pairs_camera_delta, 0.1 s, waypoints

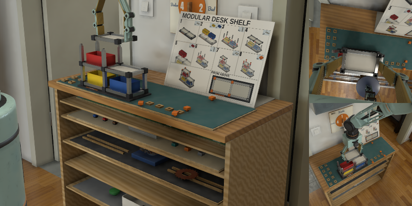R -151 -250 1815, 2 95 32, 72 20 -66, 141. Camera 558, -1 -95 -32

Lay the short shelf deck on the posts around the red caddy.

position x=-53 y=+2 z=+33 rotation rx=+0.2 ry=-0.8 rz=+0.9 grip=-13
